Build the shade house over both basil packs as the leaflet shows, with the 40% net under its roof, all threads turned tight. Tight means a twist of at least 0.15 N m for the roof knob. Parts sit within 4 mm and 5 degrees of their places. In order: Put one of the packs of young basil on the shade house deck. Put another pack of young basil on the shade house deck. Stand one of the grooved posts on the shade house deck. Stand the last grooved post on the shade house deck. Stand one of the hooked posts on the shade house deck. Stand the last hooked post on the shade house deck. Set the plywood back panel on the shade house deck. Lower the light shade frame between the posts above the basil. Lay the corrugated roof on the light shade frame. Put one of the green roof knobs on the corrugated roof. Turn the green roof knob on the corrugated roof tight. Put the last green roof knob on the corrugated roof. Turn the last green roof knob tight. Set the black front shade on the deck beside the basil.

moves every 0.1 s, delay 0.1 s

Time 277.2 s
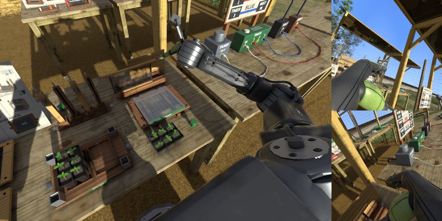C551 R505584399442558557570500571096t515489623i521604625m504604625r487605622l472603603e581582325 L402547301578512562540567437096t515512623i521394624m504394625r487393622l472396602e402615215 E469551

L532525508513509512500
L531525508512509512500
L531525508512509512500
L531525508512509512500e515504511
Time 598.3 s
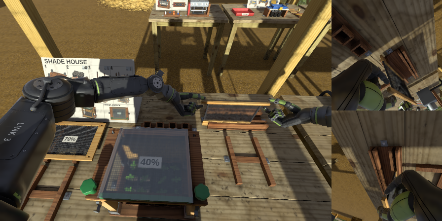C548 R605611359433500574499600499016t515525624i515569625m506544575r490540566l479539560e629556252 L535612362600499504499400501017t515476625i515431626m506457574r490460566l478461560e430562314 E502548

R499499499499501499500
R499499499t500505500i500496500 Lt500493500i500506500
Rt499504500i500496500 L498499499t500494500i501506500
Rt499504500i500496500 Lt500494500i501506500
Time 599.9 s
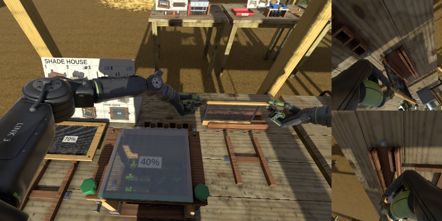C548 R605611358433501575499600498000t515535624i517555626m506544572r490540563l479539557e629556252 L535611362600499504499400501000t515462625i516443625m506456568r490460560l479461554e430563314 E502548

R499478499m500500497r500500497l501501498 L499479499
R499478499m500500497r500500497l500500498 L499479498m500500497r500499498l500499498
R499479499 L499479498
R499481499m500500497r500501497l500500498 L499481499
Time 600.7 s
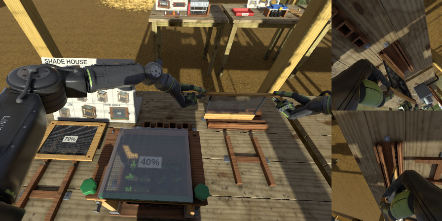C548 R605599358433501575499600498000t515535624i516555626m507544565r490541557l479540552e630553249 L535599362600499504499400501000t515462625i516443626m507455563r490458556l478458551e428555314 E502548

R499496499 L499496499
R499485499m500501499r500501499l500501499 L499485499
R499473499 L499473499
R499465499 L500465499
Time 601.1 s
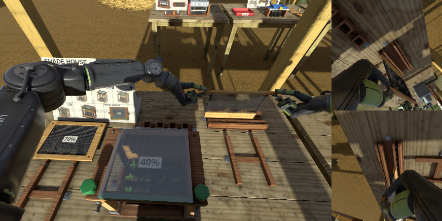C548 R605595358433501575499600498000t515535624i516555626m507545563r490542556l478541551e630553248 L535595362600499504498400501000t515462625i516443626m507455563r490457556l478458551e428553314 E502548

R500461500 L500462499
R500459501 L500460500
R500459501 L501460501
R500460501 L500460500
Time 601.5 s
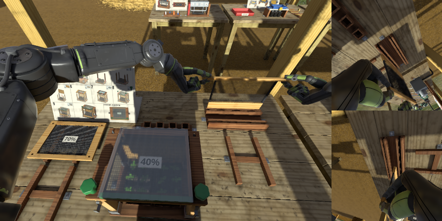C548 R606579359433501574499600498000t515535624i516555626m507545563r490542556l478542551e631550247 L535579363600499504499400501000t515462625i516443626m507455563r490457556l478458551e427545314 E502548

R500460500 L500460499
R499459499 L499459499
R498459499 L498460499
R497460499500500499500e497488507 L497460498
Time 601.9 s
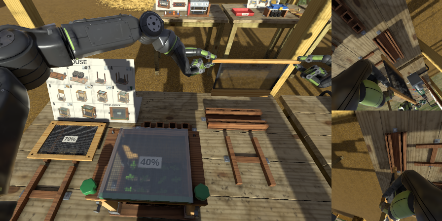C548 R606562359433501574499600498000t515535624i516555626m507545563r490542556l478542551e630547248 L536562363600499504499400501000t515462625i516443626m507455563r490457556l478458551e428536312 E502548

R497461498e497487507 L497461497
R497464497e497488506 L497465497
R497470497e497491506 L498471497
R498483498 L498483498
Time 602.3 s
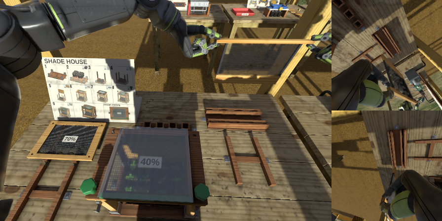C548 R605546358433502574500600498000t515535624i516555626m507545563r490542556l478542551e629542250 L535546362600499504499400501000t515462625i516443626m507455563r490457556l478458551e428528310 E502548

R498494499
Rt503514496r500501499
hold
L499499498
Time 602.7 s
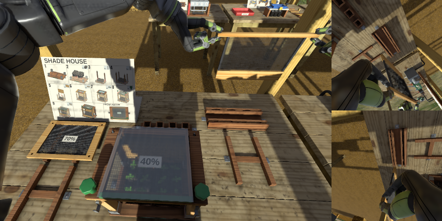C548 R605543358433502574500600498000t515535624i516555625m507545563r490543556l478542551e629541251 L535544362600499504499400501000t515462625i516443626m507455563r490457556l478458551e429526310 E502548

hold
B498501500
B492506500
B483512500
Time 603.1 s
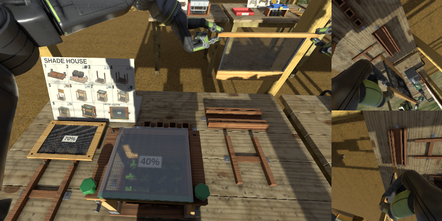C548 R605543358433501574500600498000t515535624i516555625m507545563r490543555l478542551e629541251 L535544362600499504499400501000t515462625i516443626m507455563r490457556l478458551e429526310 E502548

B474519500
B467525501
B460530501
B454533501
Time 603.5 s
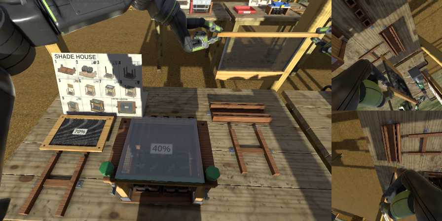C548 R604543357433501574500600498000t515535624i516555625m507545563r490543555l478542551e630541251 L534543361600499504499400501000t515462625i516443626m507455563r490457556l478458551e429526311 E502548

B450536500
B448538500
B446540501
B447539501
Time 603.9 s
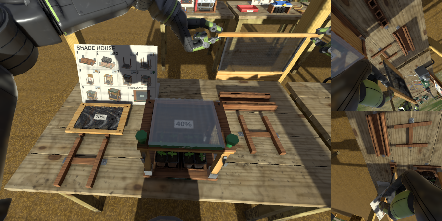C548 R605543358433501574500600498000t515535624i516555625m507545563r490543555l478542551e631541253 L535544362600499504499400501000t515462625i516443626m507455563r490457556l478458551e431526312 E502548

B448538501
B452535501
B457531501
B462527500
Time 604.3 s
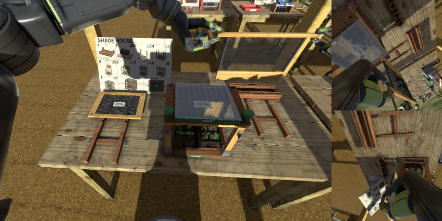C548 R605543359433501574500600498000t515535624i516555625m507545563r490543555l478542551e631541254 L535543362600498504498400501000t515462625i516443626m507455563r490457556l478458551e432526313 E502548

B470522500
B478516500
B487510500
hold
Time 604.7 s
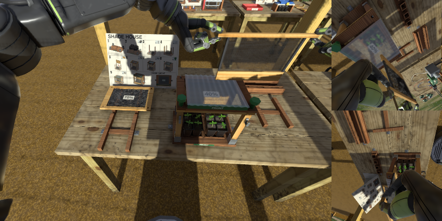C548 R606543359433501574500600498000t515535624i516555625m507545563r490543555l478542551e630541253 L535543363600498504498400501000t515462625i516443626m507455563r490457556l478458551e431527312 E502548

hold
hold
hold
hold
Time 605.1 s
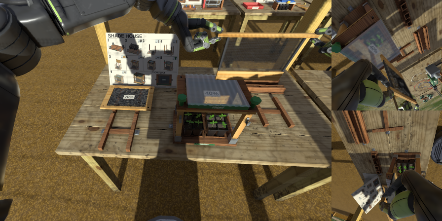C548 R605544359433502574500600498000t515535624i516555625m507545563r490543555l478542551e628541251 L535544362600499504499400501000t515462625i516443626m507455563r490457556l478458551e429527309 E502548

hold
hold
hold
hold
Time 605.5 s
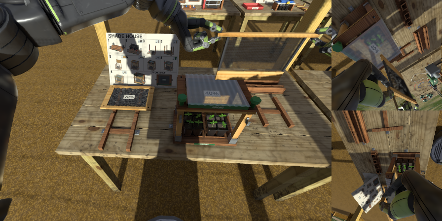C548 R605543358433501574500600498000t515535625i516555625m507545563r490543555l478542551e629541251 L535543362600499504498400501000t515462625i516443626m507455563r490457556l478458551e429526310 E502548

R495494489 L495495489
R490489476t501515495 L489489477
R486485468 L486485468
R485485465 L485485465
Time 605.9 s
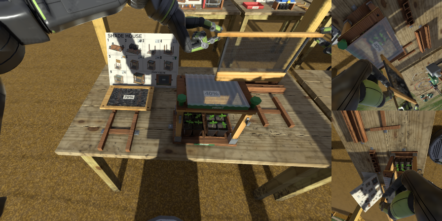C548 R602541352433501574500600498000t515535624i516555626m507545563r490543555l478542551e629542247 L532541356600499504499400501000t515462625i516443626m507455563r490457556l478458551e424524308 E502548

R486486465 L486487466
R487489467500500500500 L487491467e480488486
R488494467 L487495467e479489485
R487499465 L487499467e479493486
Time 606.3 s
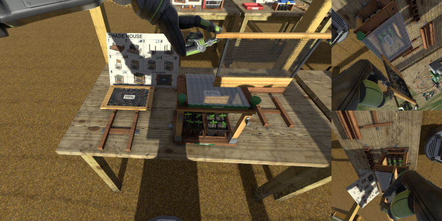C548 R597536338434501575500600498000t515535624i516555626m507545563r490543555l478542551e632546238 L527536342600499504499400501000t515462625i516443626m507455563r490457556l478458551e414519302 E502548

R487507466500500500500 L486508468e480498488
R487517470 L486517471499501500500e481502490
R488525476 L487525477
R489530481 L488530482500501500500
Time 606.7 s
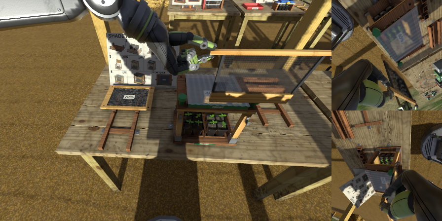C548 R592541325434501575500600498000t515535624i516555626m507545563r490543555l478542551e632554228 L522541329600499504498400501000t515462625i516443626m507455563r490457556l478458551e405517297 E502548

R489532485 L488533486
R489533488500500500500e495518480 L488534489500501500500
R489534490 L488534491
R489534491 L488534493
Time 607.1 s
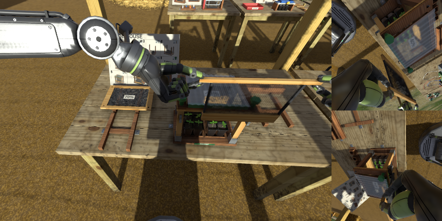C548 R588556319434501575500600498000t515535624i516555626m507545563r490543555l478542551e630562218 L517556324600498503498400501000t515462625i516443626m507455563r490457556l478458551e399522295 E502548

R489534493 L488535494
R489534495 L488535496
R489535497e496506490 L488535498
R489535499e497506494 L488535500500501500500
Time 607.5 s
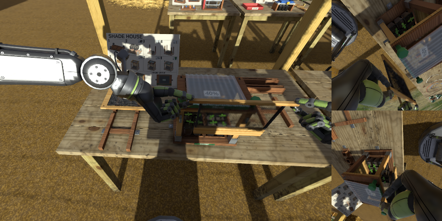C548 R583571317434501575500600498000t514535624i516555626m507545563r490543555l478542551e628565211 L513572322600498503498400501000t515462625i516443626m507455563r490457556l478458551e396529296 E502548

R489534501 L488535502
R488534502 L488535504e494520501
R488534504 L488534505e496520501
R489533505 L489533506e496523501
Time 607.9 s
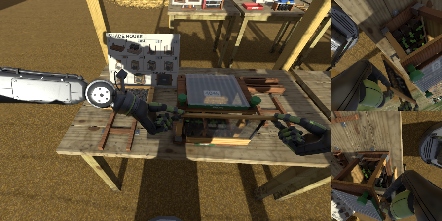C548 R579587318434501575500600498000t515535624i516555626m507545563r490543555l478542551e628566209 L509587324600498502498400501000t515462625i516443626m507455563r490457556l478458551e393538296 E502548

R491529506e506485513 L490529507e497522501
R492523506e507482514 L492523506
R495513503 L495513503
L497503500
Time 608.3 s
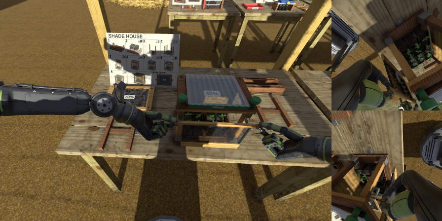C548 R575599321434502575500600498000t515535624i516555626m507545563r490543555l478542551e630561214 L505599326600498502498400501000t515462625i516443626m507455563r490457556l478458551e392548296 E502548

L499498499
hold
hold
hold
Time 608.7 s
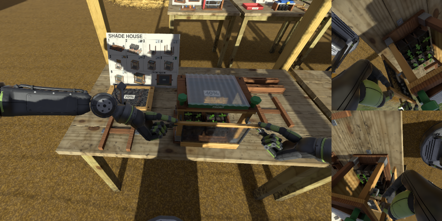C548 R575599321434502575500600498000t514535624i516555626m507545563r490543555l478542551e630560215 L505599327600499502498400501000t515462625i516443626m507455563r490457556l478458551e392548297 E502548

R499499500 L498499500
R499499500t503514495 L498499500
Lt503486495i503515494
L499499499
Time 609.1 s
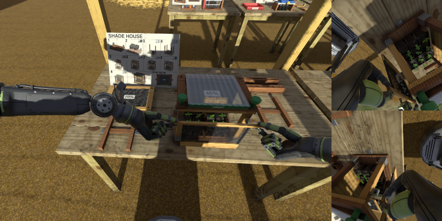C548 R575599322434502575500600498000t515535624i516555626m507545563r490543555l478542551e630560215 L505599327600499502499400501000t515462625i516443626m507455563r490457556l478458551e392549296 E502548

hold
hold
R500499505 L499499505
R501500512500500501500e504490516 L500498510
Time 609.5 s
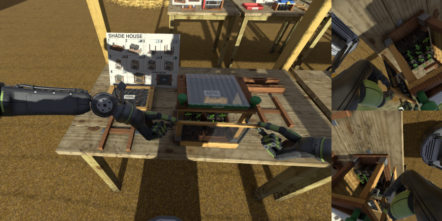C548 R575599322434502575500600498000t515535624i516555626m507545563r490543555l478542551e630560216 L505600327600499502499400501000t516463625i517443625m507455563r490457556l478458551e392549297 E502548

R501500515 L500499512499499501500
R501501514 L500499513
R501501512500499500500 L500500511
R500501509 L499501507
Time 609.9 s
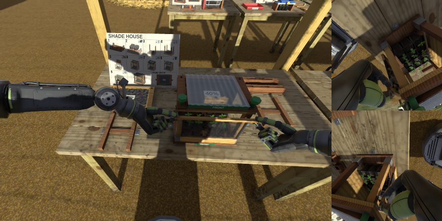C548 R576600328434501575499600497000t515535624i516555626m507545563r490543555l478542551e632557222 L506600333600500503499400502000t516463625i517443625m507455563r490457556l478458551e393550298 E502548

R500502505 L498502504
R500503501 L499503501
R499504499 L499504499
R499504498 L498504499
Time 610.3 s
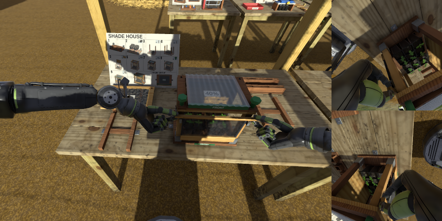C548 R576602331433501575499600498000t515535624i516555626m507545563r490543555l478542551e632556226 L506601335600499503499400502000t516463625i517443625m507455563r490457556l478458551e394552299 E502548

hold
hold
hold
R499502499 L498502498
R499505499 L498506498
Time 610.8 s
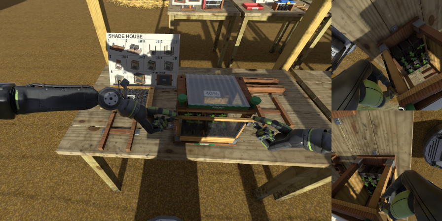C548 R576603331433501575499600497000t515535624i516555626m507545563r490543555l478542551e632556227 L506602335600499503499400502000t516463625i517443625m507455563r490457556l478458551e394552299 E502548

R499506498 L498507499
R499505498499500500500 L499506499
L499503499
hold
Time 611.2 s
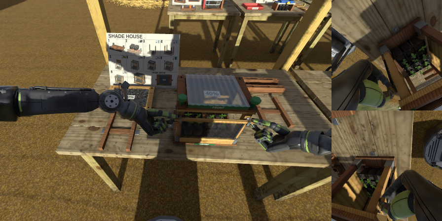C548 R576606330434502575499600497000t515535624i516555626m507545563r490543555l478542551e632555228 L506605335600499503499400502000t516463625i517443625m507455563r490457556l478458551e395554299 E502548

R499499499 L498499499
hold
hold
hold
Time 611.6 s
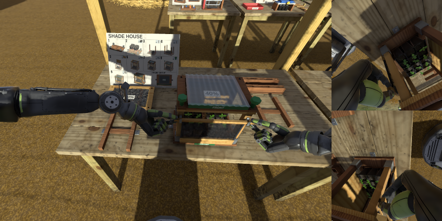C548 R576606331433502575499600496000t515535624i516555626m507545563r490543555l478542551e632555228 L505606335600500503499400502000t516463625i517443625m507455563r490457556l478458551e395555299 E502548

Rt501507498i501492497 Lt501493498i500507498
Rt501500500i500499500 Lt501500500i500501500
Rt500498500i500502500 Lt500502500i500498500
Rt500496500i500504500 Lt500504500i500496500
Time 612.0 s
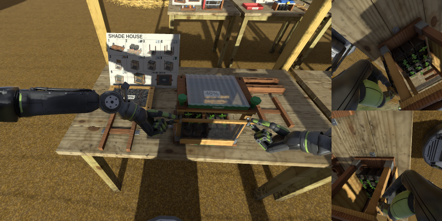C548 R576606330433502575499600496001t515534625i516556626m507545563r490543555l478542551e632555228 L505606335600500503500400502000t516464625i516442626m507455563r490457556l478458551e395555299 E502548

Rt500490499i499512499m500500502r500499502l500499501 Lt500511499i500490499m500500502r500501502l500501501
Rt500492500i499512499m500497504r500498506l501498505 Lt500509500i499490500m500503504r501503503l501503503
Rt500497500i499508500m500500505r500499504l500499504 Li499495500m500501507r500502506l501502505
Ri499502500m500500504r500497504l501498504 Lt499501500m500500506r500501504
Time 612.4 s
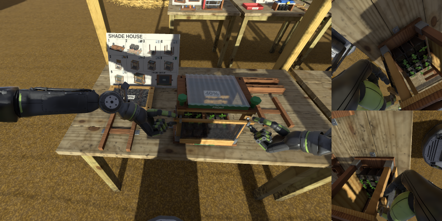C548 R576606331433502575499600496015t515525624i515567625m507543566r490541559l478540554e632555228 L505606335600500503499400502014t516473625i516432625m507457566r490460558l478461553e394555299 E502548

R503499494m500500503r500499505l501499504 L493499498m500500506r500500503l500500502
R511498486i500499500m500500502l501499504 L482499498m500500505r500500502l500500502
R518497476m500500502r500501503 L472498493m500500502r500500502
R521496469m500500502 L467497484500500499500m499499502r500500502
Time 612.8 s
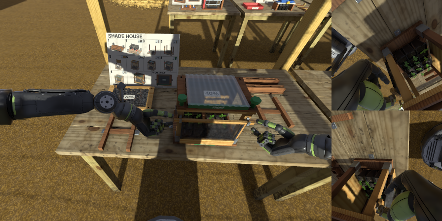C548 R579606326433502575499600496014t515526624i515568625m507544569r490540565l479539559e632556224 L500606334600500503500400502014t515473624i516432626m507457573r490460563l478461557e392555296 E502548

R523495465m500500502r500500501 L467495475r500500502l501500502
R524494462m500500502 L468494468r500500502e472494467
R522493465m499500502 L473494468l500500502
R517494471m499500502 L479495474r500500501l500500501
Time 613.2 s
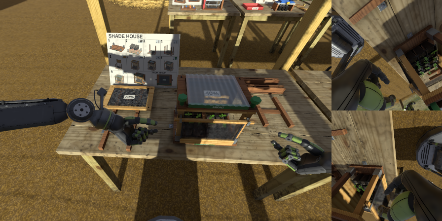C548 R590604312434502575499600497014t515526624i515568625m507543572r490540566l479539559e627560205 L487604324600499504499400502014t515473624i516432626m506456574r490460565l479461559e380554284 E502548

R511497482m500500502 L487497483
R504499493 L495499493
R501499500
hold
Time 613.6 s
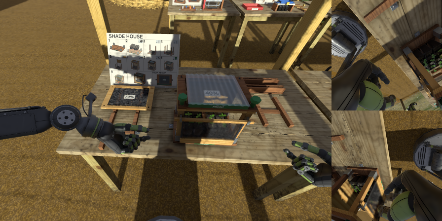C548 R594603305433502575499600497014t515526624i515568625m507543574r490540566l479539559e623562195 L482603318600499503499400502014t515473624i516432626m506456574r490460566l479461560e374554276 E502548

hold
L499499500
hold
hold
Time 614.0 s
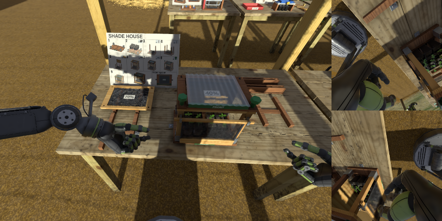C548 R594603305433502575499600497014t515526624i515568625m507543574r490540566l479539559e623562195 L482603318600499503499400502014t515473624i516432626m506456574r490460566l479461560e374554276 E502548

hold
hold
hold
hold
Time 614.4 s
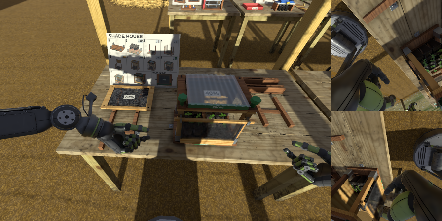C548 R594603305433502575499600497014t515526624i515568625m507543574r490540566l479539559e623562195 L482603318600499503499400502014t515473624i516432626m506456574r490460566l479461560e374554276 E502548

hold
hold
hold
hold
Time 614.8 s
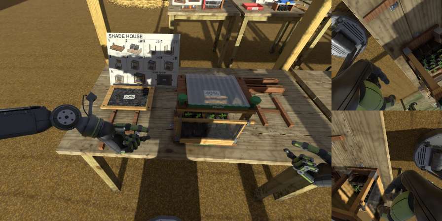C548 R594603305433502575499600497014t515526624i515568625m507543574r490540566l479539559e623562195 L482603318600499503499400502014t515473624i516432626m506456574r490460566l479461560e374554276 E502548

done
